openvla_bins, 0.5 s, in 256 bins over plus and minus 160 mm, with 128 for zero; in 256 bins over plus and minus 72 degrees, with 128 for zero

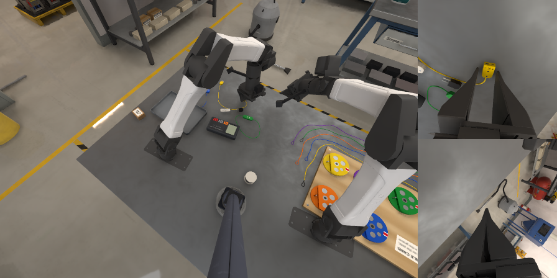R 324 -205 740, -17 -30 94, -58 -74 -34, 0. L 168 -196 801, 11 61 78, 85 -47 25, 28. Camera 626, 0 -47 -88

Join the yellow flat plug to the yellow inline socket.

128 128 128 128 128 128 0 128 118 116 140 124 129 95
